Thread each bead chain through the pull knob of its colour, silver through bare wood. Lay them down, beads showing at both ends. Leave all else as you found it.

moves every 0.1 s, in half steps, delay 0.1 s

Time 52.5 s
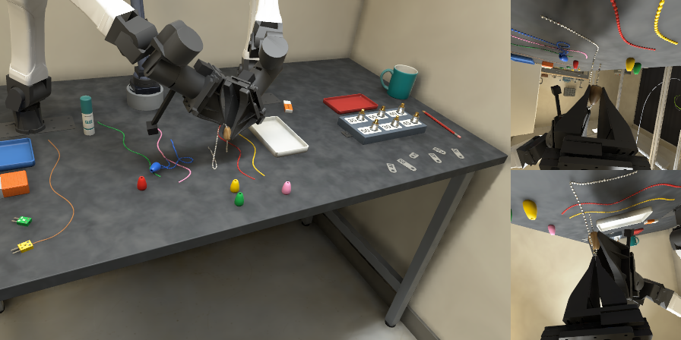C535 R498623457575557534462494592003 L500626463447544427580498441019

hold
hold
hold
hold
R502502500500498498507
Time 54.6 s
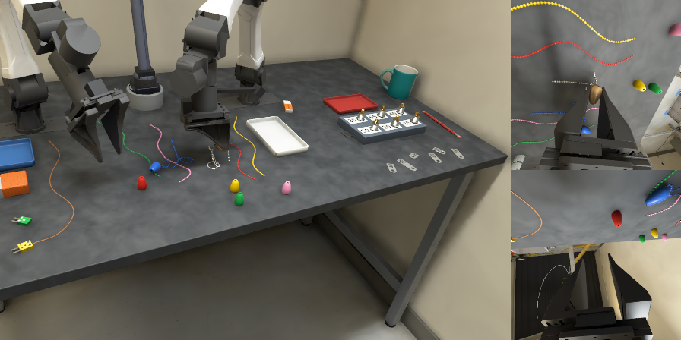C535 R442632423547577458566500575040 L498639464518598492525487404019

R482506494 L513532465529524451500
L512526457517514471500
L512520457
R496502504 L511516465
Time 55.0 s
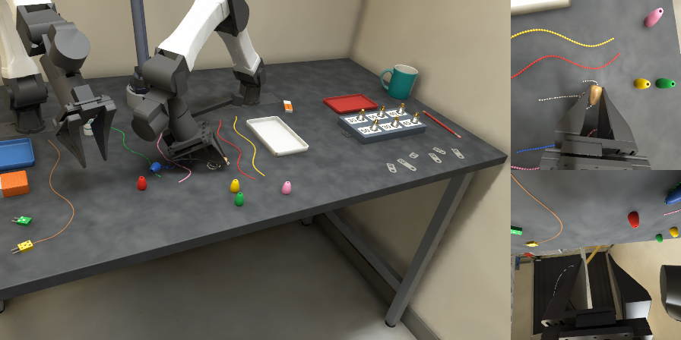C535 R439633421544578456570501571040 L500645458545589503510498400019

L510510475
L507506487
L505502494
hold
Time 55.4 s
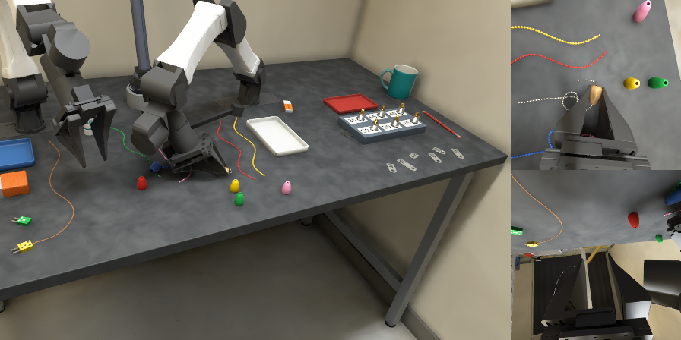C535 R439633421544578456570501571040 L501647453545589503510499400019

hold
L502502498
L502504498
L502506498
L502506498500500498522
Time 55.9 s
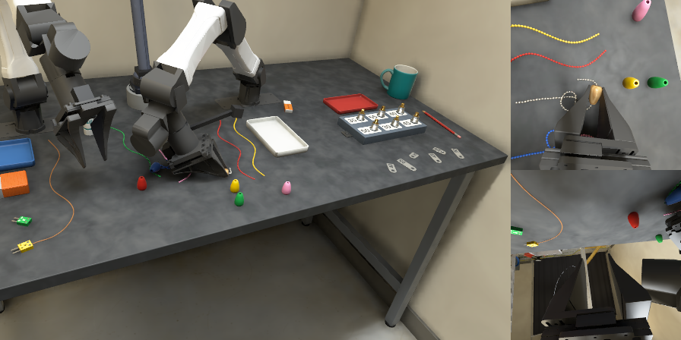C535 R439633421544578456570501571040 L501648453545589503510499400019

hold
hold
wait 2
L500498498
R498502504 L500494498
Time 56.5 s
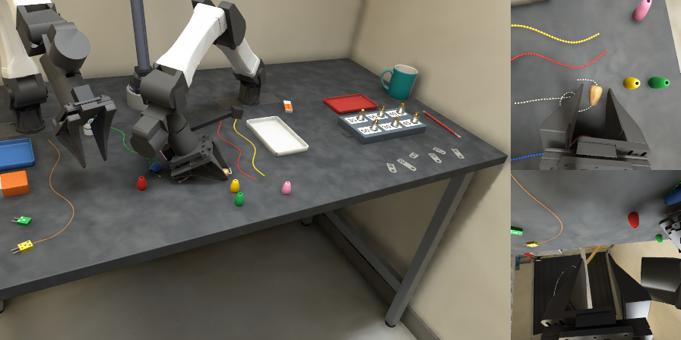C535 R439633421544578456570501571040 L501648453546589503510499400041

L500484498
R497502506502504502500 L498474500496498504500
R505502515510518505500 L496462496484480523500
R515502528521536510497 L493454493467460545497
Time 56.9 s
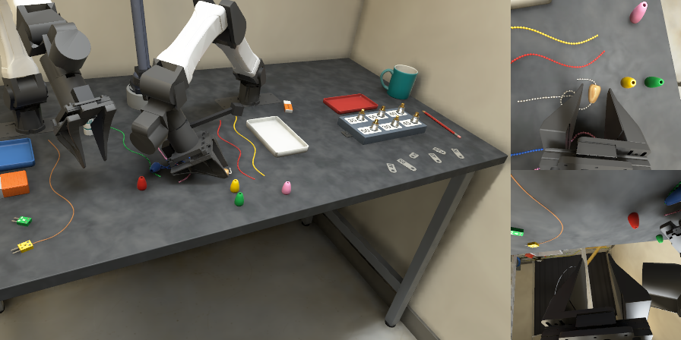C535 R439633422541580456573500569040 L501644453541591502513496401041

R535504550537560516500 L491450491456444564500
R552506569548582519500 L489446493448436575496
R563510580556598522500 L486446497448434579500
R568512585560604524497 L487448505448434579494
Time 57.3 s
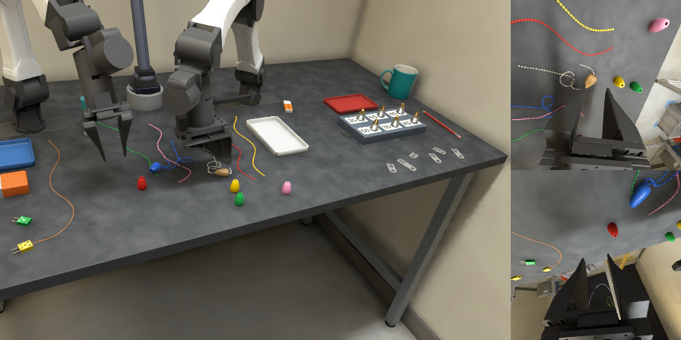C535 R448633434514594469596495527037 L499634451501598480555483418034

R562514582558598522500 L489460513451438574500
R559514576550588519500 L488470521453444568495
R543512556537564514500 L488482523462454559500
R531510533523542506500 L490490523469464547500
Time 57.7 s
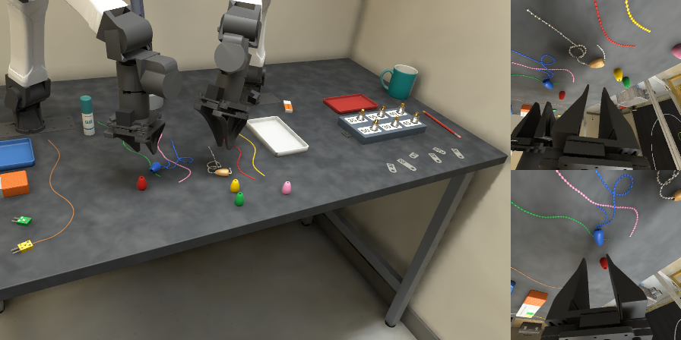C535 R459636448491600502595509469034 L497628455472579446587497451023

R517508516512520501500 L492494515481476532500
R510504505506508501500 L497496508488486519500
hold
L498498502
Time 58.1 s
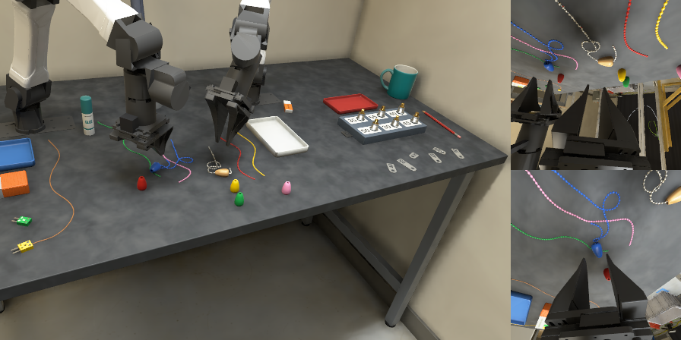C535 R460636449491599506593511465034 L497628457469572438591504459023

hold
hold
R502516502502500500500
R504532502502496500500
R504544504502494500500
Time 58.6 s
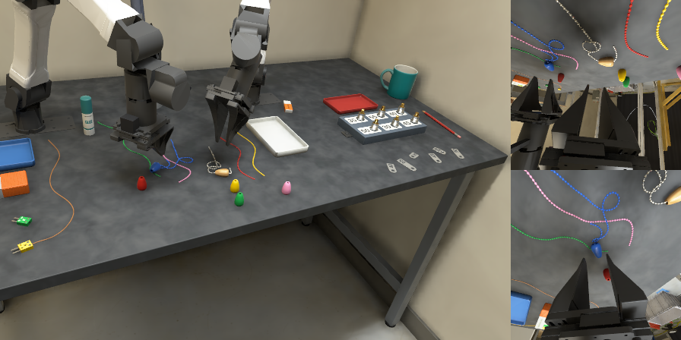C535 R460638449491599506593511465034 L497628457469572438591504459023

R504546504502492500500
R502538502
R502524500502496498500
R502512500
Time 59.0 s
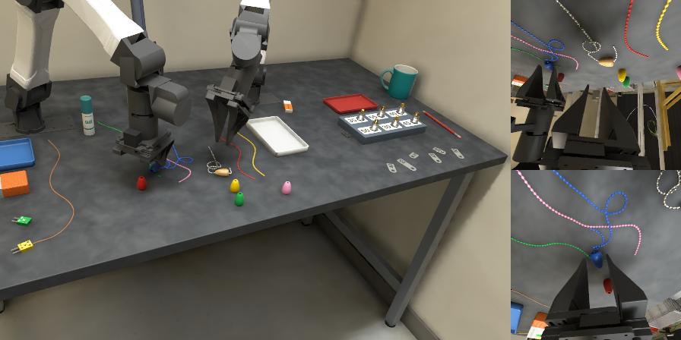C535 R461645449490599506594512468034 L497628457469572438591504459023

R502506502
R502502502502498500500
R500502502502498500484
hold
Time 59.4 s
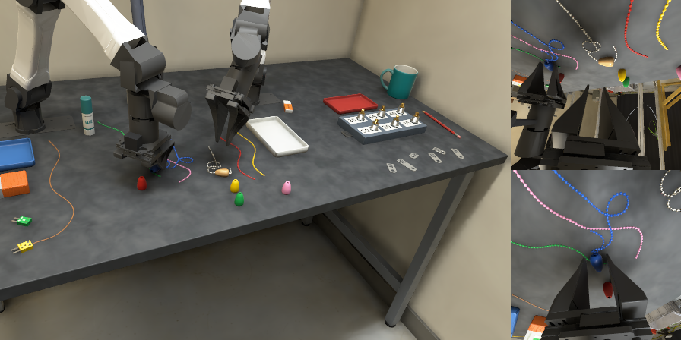C535 R461646449490599507594511469023 L497628457469572438591504459023

hold
R500500500500500500497
hold
hold
R500502502500498500496
R500500502500498500509
R500500500
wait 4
R500492498
R498482498502494500500
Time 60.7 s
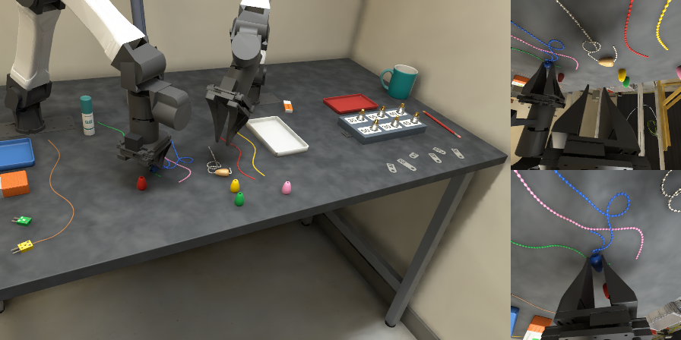C535 R461646449490599507595511469019 L497628457469572438591504459023

R490466497504464498500
R480456496508428497500
R463458492513398495500
R443468490515382495500
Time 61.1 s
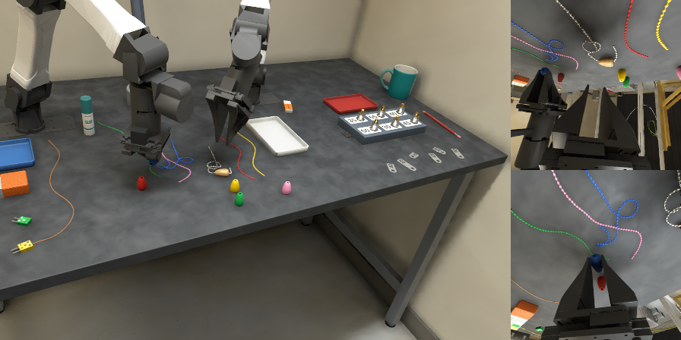C535 R456639448489599507598510517019 L497628457469572438591504459023

R431484489516376498500
R427492485515372495500
R423498482515374495500
R423498482515374495500
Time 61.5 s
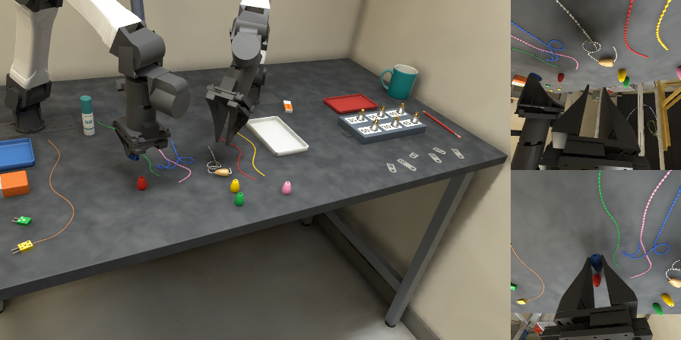C535 R444637446486599507563503578019 L497628457469572438591504459023

R423500482514372497500
R428502481514372497500
R437514486514376497500
R449526491514386497500
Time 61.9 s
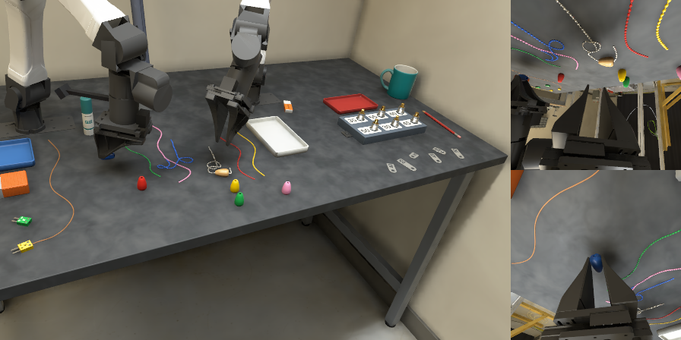C535 R430639443484599504476492597019 L497628457469572438591504459023

R466536495508424499500
R484536496504464500500
R494530497
R498520498500496500539
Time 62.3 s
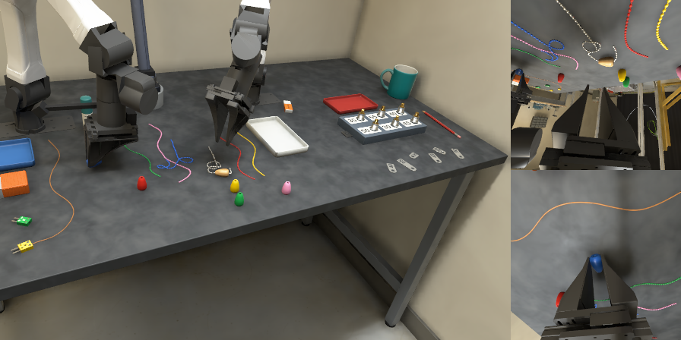C535 R427645443483599503454490588019 L497628457469572438591504459023

hold
hold
hold
R500500498498500502500
